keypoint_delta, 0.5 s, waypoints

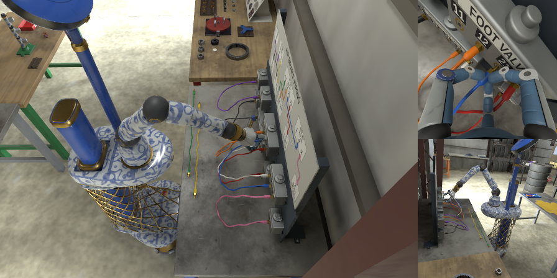R 210 1100 787, 65 71 27, 36 3 -93, 9, tips 0 -14 133, 9 5 128, -10 8 134. Base. Camera 1305, -2 81 59, 100 3 0

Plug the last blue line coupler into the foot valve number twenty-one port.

R498501500516491488509489504t500508496i499499500m509492493 B500500500
